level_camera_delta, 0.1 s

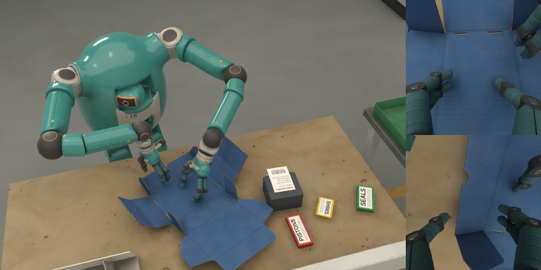R -255 1279 1127, 7 100 1, 77 -4 -63, 89, tips 0 -53 145, 12 53 147, -12 53 147. L -123 1308 1061, -42 84 -34, -56 6 83, 75, tips 0 47 145, 12 -45 147, -12 -45 145. Base. Camera 2180, -4 69 72, 100 5 0

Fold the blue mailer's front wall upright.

R494506513490496487499t500500499i500499500m500499500 L497515501500500499501t500501500i500500500m500500501 B500500500
